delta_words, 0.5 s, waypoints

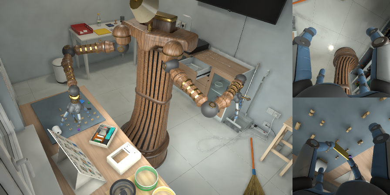R -508 1211 1211, -8 99 -7, 63 0 -78, 68, tips 0 -43 179, 116 0 176, 0 45 178, -117 0 177. L 750 1068 1276, 0 100 0, 23 0 -97, 195, tips 0 110 179, 110 0 179, 0 -110 179, -110 0 179. Base. Camera 1279, 4 62 79, 100 -6 0

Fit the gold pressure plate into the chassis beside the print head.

R right 5 up 15 near 1 ccw 1 close 15t500507497i500500500m500490496r500500500 L right 0 tipaway 0 B500500500
